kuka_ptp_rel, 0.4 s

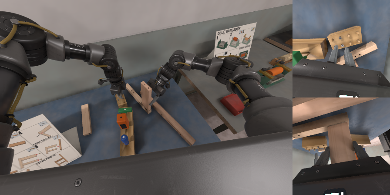R joints 73 28 -86 89 -63 25 32, 465 -63 121, -35 61 -71, -87 -50 0, 70. L joints 100 8 -124 91 -57 10 68, 529 100 108, 0 0 -100, 96 -27 0, 20. Torso joints 734. Base. Camera 116 -10 658, 56 -8 -83, -14 -99 0

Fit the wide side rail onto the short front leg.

R: PTP_REL {A1 0.70, A2 0.64, A3 0.98, A4 0.98, A5 -0.52, A6 1.15, A7 0.72}
R: GRIP(59.6)
L: PTP_REL {A1 0.14, A2 0.06, A3 0.09, A4 0.37, A5 -0.08, A6 -0.15, A7 0.26}
